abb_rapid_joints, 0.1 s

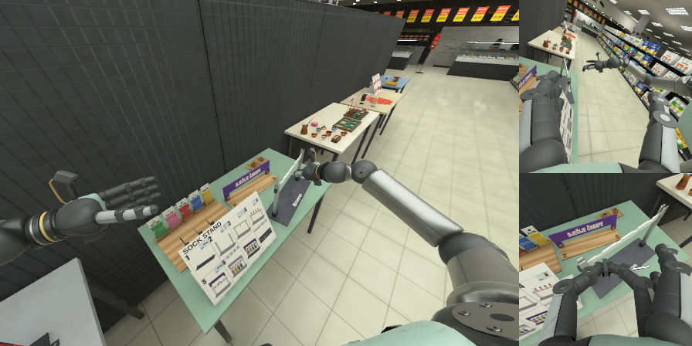R joints 30 56 -26 101 -42 -31 166, 701 -350 382, 80 14 -59, 19 -98 3, 0, tips 0 -10 144, 23 78 145, 0 8 146, -23 78 145. L joints -26 133 -18 129 58 28 -156, 455 157 598, 29 -95 -7, -88 -30 38, 126, tips 0 76 145, 23 -74 147, 0 -74 147, -23 -74 147. Torso joints 905. Base. Head -14 40. Camera 137 -21 892, 75 -18 -64, -24 -97 0
T_ROB_R: MoveAbsJ [29.6,56.2,-25.9,100.7,-41.6,-31.1,165.6], vmax, fine, tool0;
T_ROB_R: g_MoveTo 0.5;
T_ROB_R: Set_thumb [0.0,-10.0,143.9];
T_ROB_R: Set_index [23.0,78.0,145.0];
T_ROB_R: Set_middle [0.0,8.1,145.7];
T_ROB_R: Set_ring [-23.0,78.2,144.6];
T_ROB_L: MoveAbsJ [-26.5,132.5,-18.4,129.5,58.4,28.1,-156.0], vmax, fine, tool0;
T_ROB_L: g_MoveTo 126.1;
T_ROB_L: Set_thumb [0.0,75.7,144.9];
T_ROB_L: Set_index [23.0,-74.1,146.5];
T_ROB_L: Set_middle [0.0,-74.1,146.5];
T_ROB_L: Set_ring [-23.0,-74.1,146.5];
Set_torso [905.1];
Set_base [0.0,0.0,0.0];
Set_head [-13.6,39.6];

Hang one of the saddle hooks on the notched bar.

T_ROB_R: MoveAbsJ [29.5,48.4,-23.9,98.3,-38.6,-43.8,163.3], vmax, fine, tool0;
T_ROB_R: g_MoveTo 0.0;
T_ROB_R: Set_thumb [0.0,0.6,138.6];
T_ROB_R: Set_index [23.0,78.0,145.1];
T_ROB_R: Set_middle [0.0,-8.4,137.6];
T_ROB_R: Set_ring [-23.0,78.3,144.6];
T_ROB_L: MoveAbsJ [-26.5,132.5,-18.5,129.5,58.4,28.1,-156.0], vmax, fine, tool0;
Set_head [-13.8,39.7];
